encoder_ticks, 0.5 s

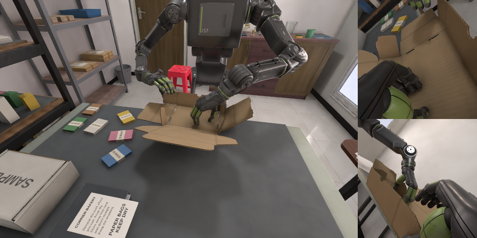R joints -14 47 -11 110 137 -33 -100, 393 -172 63, 46 62 -64, 37 53 77, 68, tips 16 6 124, 21 88 126, 4 89 125, -13 89 122, -28 91 108. L joints 59 23 -70 78 82 -59 -36, 505 6 26, 1 0 -100, -16 99 0, 35, tips 14 -22 124, 21 -72 125, 4 -72 125, -13 -73 122, -28 -75 109. Torso joints 379. Base. Camera 1048 18 437, -78 -17 -61, -21 98 -1
1888,2584,1928,3294,3609,1675,914,68,16,6,124,21,88,126,4,89,125,-13,89,122,-28,91,108,2721,2307,1251,2934,2977,1378,1633,35,14,-22,124,21,-72,125,4,-72,125,-13,-73,122,-28,-75,109,379,0,0,2048

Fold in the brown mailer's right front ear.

2217,2586,1699,3168,3533,1563,1058,68,15,5,124,21,88,126,4,89,125,-13,89,122,-28,90,108,2706,2306,1250,2923,2981,1391,1615,32,13,-27,124,21,-74,125,4,-72,125,-13,-73,122,-28,-75,109,380,0,0,2048
